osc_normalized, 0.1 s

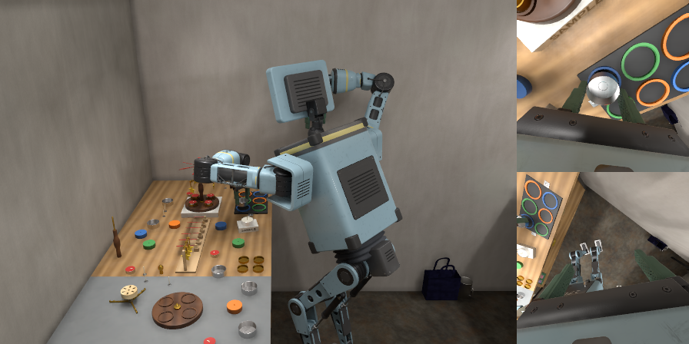R 341 -265 1187, 0 0 -100, 0 -100 0, 110. L 475 121 858, -1 1 -100, 0 -100 -1, 55. Base. Camera -978 1347 1779, 68 -63 -38, -69 -73 -3

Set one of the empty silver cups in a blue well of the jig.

[0.000, 0.000, 0.000, 0.000, 0.000, 0.000, -1.00, -0.001, -0.009, -0.037, 0.000, 0.000, 0.000, 0.03, 0.000, 0.000, 0.000]
